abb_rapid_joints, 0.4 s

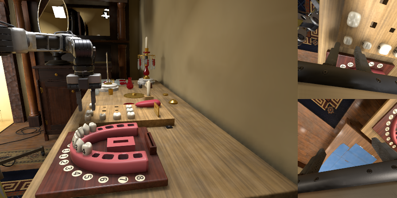R joints 120 28 -93 98 -62 97 -109, 395 -81 288, 0 0 -100, 0 100 0, 110. L joints 89 98 -95 133 86 -85 -15, 277 369 86, 1 0 -100, 78 63 0, 35. Torso joints 425. Base. Camera 779 -109 298, -44 86 -26, 89 46 1
T_ROB_R: MoveAbsJ [119.7,28.2,-93.2,98.4,-62.4,96.9,-108.9], vmax, fine, tool0;
T_ROB_R: g_MoveTo 110.0;
T_ROB_L: MoveAbsJ [89.4,97.5,-95.1,132.8,86.1,-85.4,-15.4], vmax, fine, tool0;
T_ROB_L: g_MoveTo 34.5;
Set_torso [424.9];
Set_base [0.0,0.0,0.0];

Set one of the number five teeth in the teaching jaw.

T_ROB_L: MoveAbsJ [88.8,98.5,-95.3,133.1,85.3,-85.3,-17.8], vmax, fine, tool0;
